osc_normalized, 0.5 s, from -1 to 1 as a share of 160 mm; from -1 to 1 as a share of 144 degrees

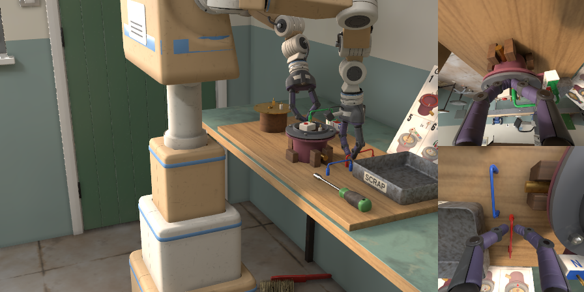R 416 -228 61, 6 0 -100, 1 100 0, 8, tips 0 -12 146, 0 12 147. L 363 -64 122, -14 -55 -82, 97 -26 1, 0, tips 0 6 144, 0 -4 145. Base. Camera -451 -1400 591, 35 87 -34, 93 -37 -1

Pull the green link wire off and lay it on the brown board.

[0.000, -0.002, 0.123, 0.000, 0.000, 0.000, 0.21, 0.000, -0.148, 0.000, 0.000, 0.139, 0.000, 0.000, 0.000, 0.000, 0.000, 0.000, 0.000, 1.00, 0.000, 0.000, 0.000, 0.000, 0.000, 0.000, 0.000, 0.000, 0.000]
